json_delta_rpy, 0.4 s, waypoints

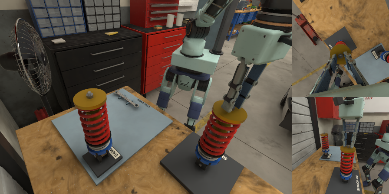R 604 237 323, 0 1 -100, 80 -60 -1, 29. Base. Camera 993 166 552, -73 -35 -59, -47 88 5

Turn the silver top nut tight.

{"arm": {"position": {"x": 1.7, "y": -0.9, "z": 0.5}, "rotation": {"roll": -0.3, "pitch": -0.3, "yaw": 43.2}}, "base": {"forward": 0.0, "left": 0.1, "turn_left": 0.0}}
